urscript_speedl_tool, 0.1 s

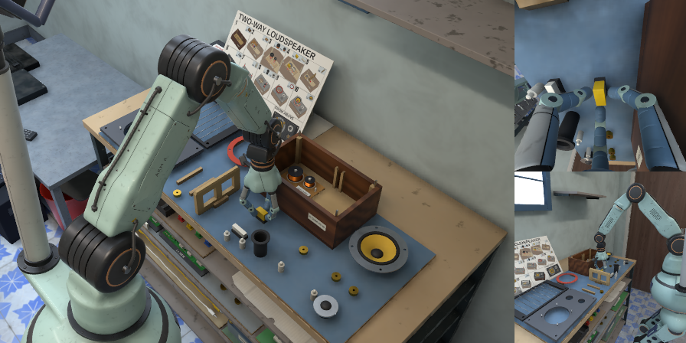R 17 1070 954, 2 99 -14, 100 -1 8, 28, tips 0 -22 147, 19 11 147, -19 11 147. Base. Camera 1115, 0 70 72, 100 0 0

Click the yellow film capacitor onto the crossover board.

speedl(in_tool([0.000, 0.000, 0.000, 0.00, 0.00, 0.00]), a=5)
rq_move(221)
set_thumb([0.000, 0.010, 0.000])
set_index([0.000, 0.000, 0.000])
set_middle([0.013, -0.002, -0.007])
set_base([0.000, 0.000, 0.00])
